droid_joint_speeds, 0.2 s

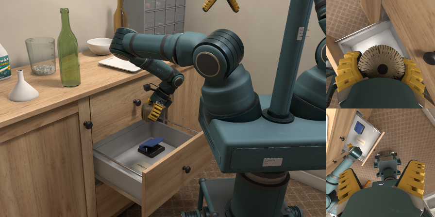R joints -33 38 -4 79 -15 73 35, 554 42 749, 0 0 -100, 0 -100 0, 87. L joints 46 79 41 98 66 -87 -21, 503 331 316, -9 55 -83, 99 16 1, 73. Torso joints 58. Camera -774 430 957, 89 -11 -43, -11 -99 4

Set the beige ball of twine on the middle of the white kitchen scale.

[0.00, 0.00, 0.00, 0.00, 0.00, 0.00, 0.01, 0.00, -0.08, -0.46, 0.22, 0.29, 0.16, -0.02, -0.43, 0.27, 0.000]
